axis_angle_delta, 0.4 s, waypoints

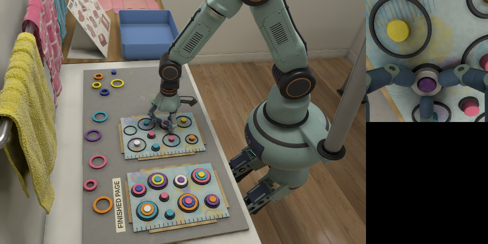R 372 -96 28, 0 0 -100, 78 63 0, 31, tips 0 -24 132, 21 11 132, -21 11 132. Base. Camera 638 716 839, -28 -68 -68, -95 30 9

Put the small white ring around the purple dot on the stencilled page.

position: 0.0 0.0 -0.2; rotation: -0.16 -0.99 0.04 0.1; gripper: 3.6; thumb: 0.0 -0.3 0.0; index: 0.2 0.2 0.0; middle: -0.3 0.2 0.0
base: 0.0 0.0 0.0
